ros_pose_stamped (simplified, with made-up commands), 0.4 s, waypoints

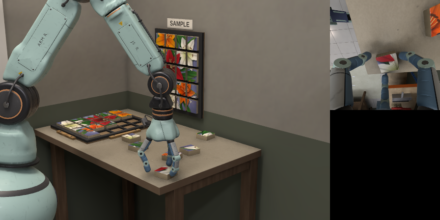R 281 -265 29, 0 0 -100, 82 -57 0, 72, tips 0 -44 147, 38 22 147, -38 22 147. Base. Camera -569 -1231 542, 64 72 -26, 75 -67 -1
pose: {position: {x: 0.2806, y: -0.2652, z: 0.0291}, orientation: {x: -0.887, y: -0.462, z: 0.000, w: 0.001}}
gripper: {position: 0.0720}
thumb: {thumb_x: 0.0000, thumb_y: -0.0437, thumb_z: 0.1466}
index: {index_x: 0.0380, index_y: 0.0221, index_z: 0.1467}
middle: {middle_x: -0.0383, middle_y: 0.0222, middle_z: 0.1465}
base: {forward: 0.0000, left: 0.0000, turn_left: 0.000}

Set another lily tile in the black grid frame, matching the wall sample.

pose: {position: {x: 0.2807, y: -0.2655, z: 0.0200}, orientation: {x: -0.887, y: -0.462, z: -0.001, w: 0.000}}
gripper: {position: 0.0565}
thumb: {thumb_x: 0.0000, thumb_y: -0.0349, thumb_z: 0.1467}
index: {index_x: 0.0303, index_y: 0.0181, index_z: 0.1468}
middle: {middle_x: -0.0316, middle_y: 0.0183, middle_z: 0.1466}
base: {forward: -0.0001, left: 0.0000, turn_left: 0.000}
